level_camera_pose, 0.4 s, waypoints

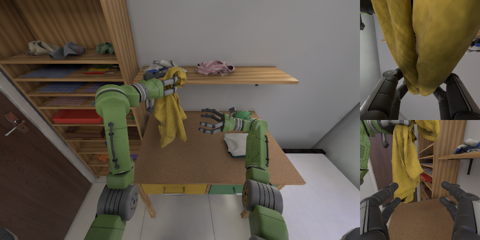R 116 423 501, -98 -1 22, 22 0 98, 89, tips 18 -53 147, 18 53 147, -18 52 147, -18 -52 147. L -34 218 501, 59 10 80, -81 0 59, 2, tips 19 9 145, 18 -8 145, -18 -9 146, -18 9 147. Base. Head 0 40. Camera 1548, 0 65 76, 100 0 0
R529606375402499522522500598089t500500500i500500500m500500500r500500500 L492554375559510580419500559002t500500500i500500500m500500500r500500500 B500500500 E500500

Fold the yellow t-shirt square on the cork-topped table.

R529606375402500522522500598090i500501500m500501500r500499500 L492554375559510580419500559000t500476487i500534479m500535477r500465476 E500501
